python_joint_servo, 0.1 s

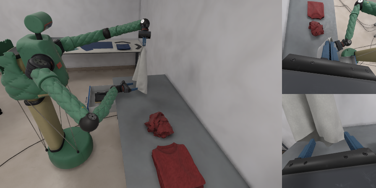R joints 61 48 -88 119 153 54 96, 803 -99 1040, 95 30 -8, 30 -95 -1, 89. L joints 99 25 -76 72 129 -80 128, 895 -32 1432, -16 -70 -69, -98 22 0, 2. Torso joints 783. Base. Camera 569 -1282 1814, 21 79 -58, 98 -21 5
right.servo_j([1.063, 0.838, -1.531, 2.073, 2.672, 0.947, 1.683])
right.gripper.move(0.089)
left.servo_j([1.730, 0.438, -1.332, 1.248, 2.249, -1.404, 2.236])
left.gripper.move(0.002)
torso.move(0.783)
base.move(0.000, 0.000, 0.000)

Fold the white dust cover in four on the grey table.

right.servo_j([1.087, 0.805, -1.537, 2.013, 2.686, 0.922, 1.693])
left.servo_j([1.731, 0.439, -1.331, 1.249, 2.249, -1.404, 2.238])
left.gripper.move(0.000)
